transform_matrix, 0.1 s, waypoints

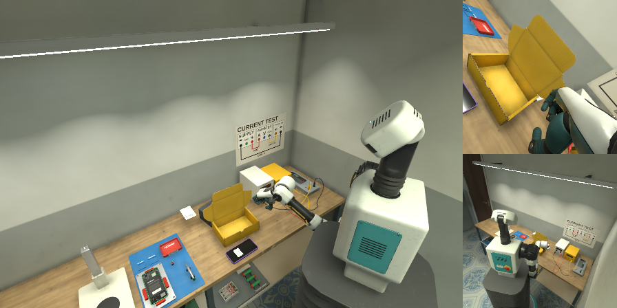R 453 -245 133, 6 -5 -100, 100 -5 6, 20, tips 16 22 107, 17 71 108, 6 43 74, -10 40 66, -21 39 60. Base. Camera 57 614 999, 49 -72 -50, -84 -54 -4
matrix: 0.050 0.997 0.062 0.453 0.998 -0.046 -0.050 -0.245 -0.047 0.064 -0.997 0.133; gripper: 0.020; thumb: 0.016 0.022 0.107; index: 0.017 0.071 0.108; middle: 0.006 0.043 0.074; ring: -0.010 0.040 0.066; little: -0.021 0.039 0.060
base: 0.000 0.000 0.000

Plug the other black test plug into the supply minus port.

matrix: -0.247 0.966 0.073 0.461 0.958 0.255 -0.135 -0.241 -0.149 0.036 -0.988 0.121; middle: 0.006 0.043 0.075
base: 0.000 -0.001 0.000
